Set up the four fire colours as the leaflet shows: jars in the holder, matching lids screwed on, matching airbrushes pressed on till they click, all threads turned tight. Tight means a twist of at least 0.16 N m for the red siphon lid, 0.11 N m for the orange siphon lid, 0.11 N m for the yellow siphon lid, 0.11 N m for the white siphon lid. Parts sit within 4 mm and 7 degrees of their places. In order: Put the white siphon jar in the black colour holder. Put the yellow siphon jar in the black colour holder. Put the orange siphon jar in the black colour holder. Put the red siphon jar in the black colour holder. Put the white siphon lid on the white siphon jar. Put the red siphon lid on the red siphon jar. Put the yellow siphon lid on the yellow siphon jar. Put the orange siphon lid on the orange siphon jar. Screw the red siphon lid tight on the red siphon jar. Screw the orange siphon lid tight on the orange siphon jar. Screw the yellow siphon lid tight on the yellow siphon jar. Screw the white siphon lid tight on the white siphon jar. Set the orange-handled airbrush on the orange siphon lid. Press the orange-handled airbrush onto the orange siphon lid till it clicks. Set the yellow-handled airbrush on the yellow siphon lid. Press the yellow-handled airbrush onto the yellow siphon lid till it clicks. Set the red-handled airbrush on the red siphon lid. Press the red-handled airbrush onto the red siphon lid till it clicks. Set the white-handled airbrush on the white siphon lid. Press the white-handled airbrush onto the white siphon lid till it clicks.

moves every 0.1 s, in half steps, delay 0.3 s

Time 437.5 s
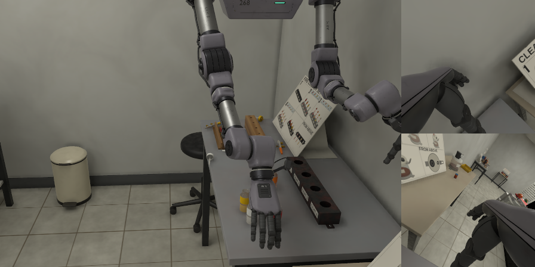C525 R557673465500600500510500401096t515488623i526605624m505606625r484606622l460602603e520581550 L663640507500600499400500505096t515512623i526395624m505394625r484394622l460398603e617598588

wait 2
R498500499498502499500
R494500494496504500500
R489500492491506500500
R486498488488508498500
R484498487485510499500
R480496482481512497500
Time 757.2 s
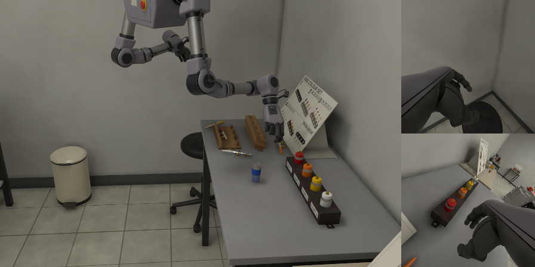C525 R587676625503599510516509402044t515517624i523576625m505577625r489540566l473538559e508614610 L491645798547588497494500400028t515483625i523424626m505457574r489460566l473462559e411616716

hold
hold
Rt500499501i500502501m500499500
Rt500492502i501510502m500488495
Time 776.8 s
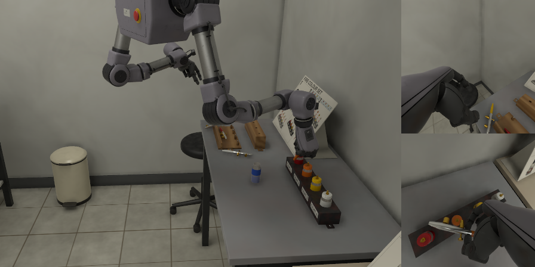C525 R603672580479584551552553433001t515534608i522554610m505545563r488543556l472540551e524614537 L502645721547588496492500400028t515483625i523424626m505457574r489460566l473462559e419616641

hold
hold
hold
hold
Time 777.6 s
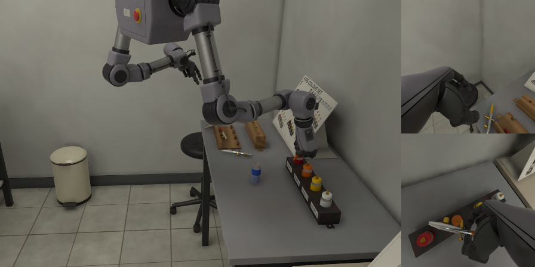C525 R603672580479583552550555433001t515534608i522554610m505545563r488543556l472540551e525614537 L502645721547588496492500400028t515483625i523424626m505457574r489460566l473462559e419616641

R496502498524516522500
R496502498524516522500
R496502498525516520500
R496500500525516520500
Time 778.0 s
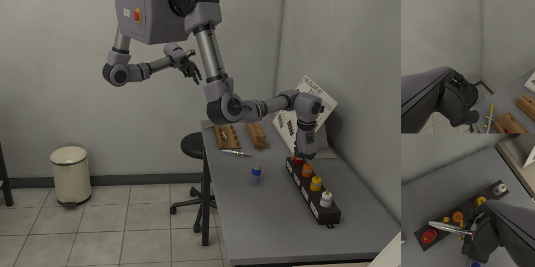C525 R602672580475571565536569438001t515534608i522554610m505545563r488543556l472540551e529610531 L502645721547588496491500400028t515483625i523424626m505457574r489460566l473462559e419616641

R496502500526516523500
R496502500526516523500
R496502498524516522500
R494502499524516522500
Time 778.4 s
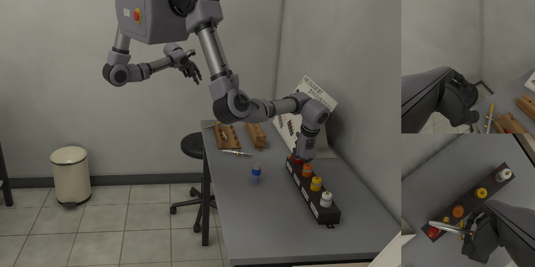C525 R601671581474554580517584449001t515534608i522554610m505545563r488543556l472540551e533606524 L502645721547588496491500400028t515483625i523424626m505457574r489460566l473462559e419616641

R494502499525516520500
R494502499524516520500
R494502499523516521500
R495502502524516522500
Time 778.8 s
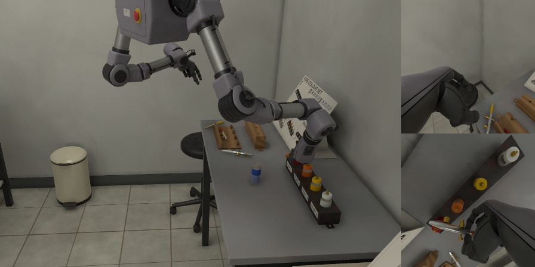C525 R600671581477534591497593464001t515534608i522554610m505545563r488543556l472540551e537602521 L502645721547588496491500400028t515483625i523424626m505457574r489460566l473462559e419616641

R493502501524516522500
R493504501524516522500
R495512502522514519500
R496522503517512514500
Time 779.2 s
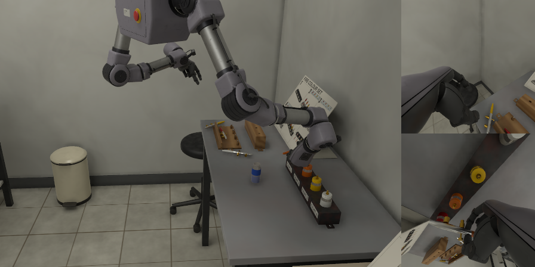C525 R599671582485514598479596483001t515534608i522554610m505545563r488543556l472540551e539601521 L502645721547588496492500400028t515483625i523424626m505457574r489460566l473462559e419616641

R497532501510506507500
R497536501503502504500
R499524502
hold
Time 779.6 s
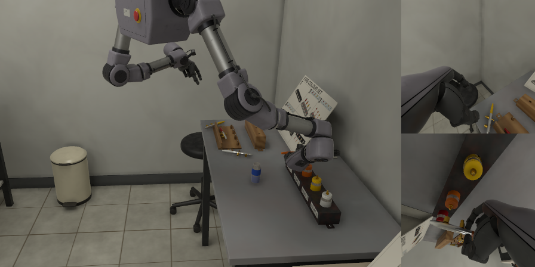C525 R598675582492500600468595497001t515534608i522554610m505545563r488543556l472540551e541603526 L502645721547588496492500400028t515483625i523424626m505457574r489460566l473462559e419616641

R501502498500500500500
hold
R500500500
hold
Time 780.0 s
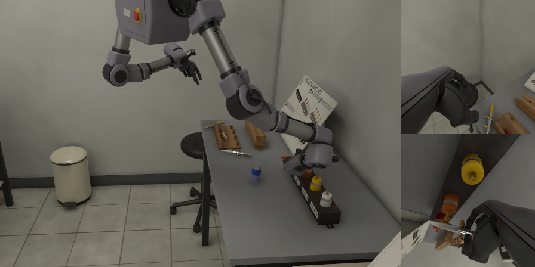C525 R598678582492500600467594497001t515534608i522554610m505545563r488543556l472540551e543604529 L502645721547588496492500400028t515483625i523424626m505457574r489460566l473462559e419616641

hold
hold
hold
R499500502
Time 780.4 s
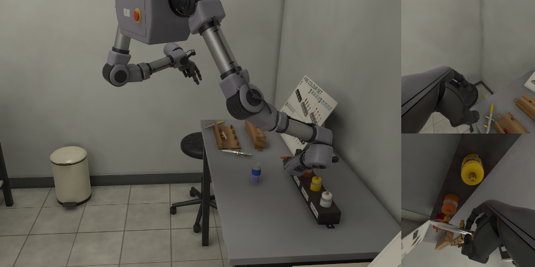C525 R598678582492500600467594497001t515534608i522554610m505545563r488543556l472540551e543604529 L502645721547588496492500400028t515483625i523424626m505457574r489460566l473462559e419616641

hold
hold
hold
hold
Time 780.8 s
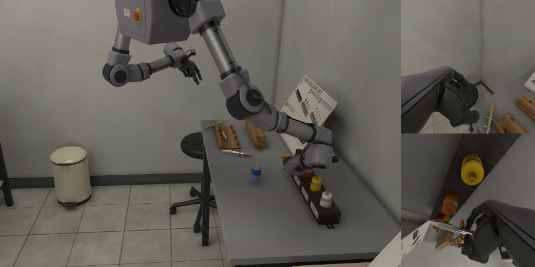C525 R598678582492500600467594497001t515534608i522554610m505545563r488543556l472540551e542604529 L502645721547588496492500400028t515483625i523424626m505457574r489460566l473462559e419616641

hold
hold
hold
hold
